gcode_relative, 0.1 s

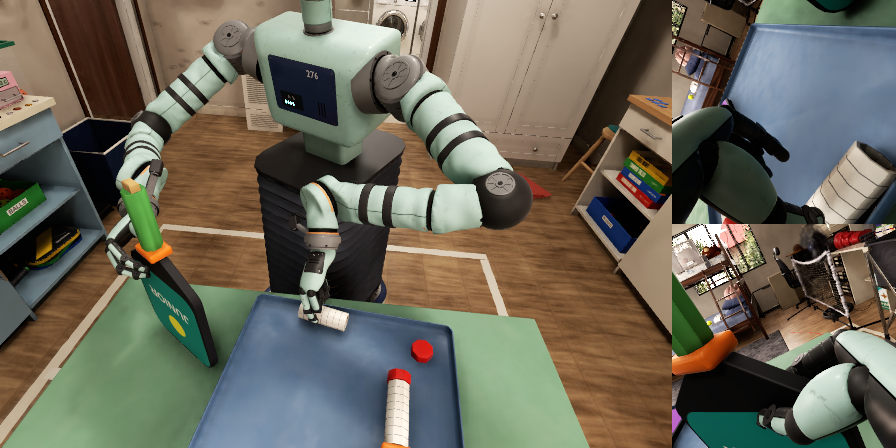R 588 68 187, 5 94 -34, 100 -5 0, 8, tips 13 28 104, 17 48 105, 3 49 106. L 411 277 65, -7 24 -97, -96 -29 0, 30, tips 13 -9 104, 12 -69 106, 5 -36 62. Base. Camera 756 525 599, -66 -43 -62, -57 82 5

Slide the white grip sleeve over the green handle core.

T1 G91 G1 X0.0 Y0.0 Z0.0 A0.0 B0.0 C0.0 S0.0
T2 G91 G1 X0.0 Y0.0 Z0.0 A0.0 B0.0 C0.0 S29.9
